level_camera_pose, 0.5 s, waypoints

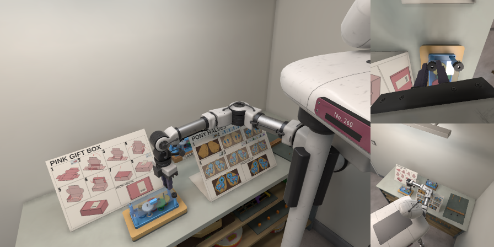R -134 635 660, 0 100 0, 68 0 -74, 21. Base. Camera 730, -4 46 89, 100 9 0
R467659415500600500568500426021 B500500500

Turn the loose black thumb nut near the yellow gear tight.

R467659415500600500568500427036
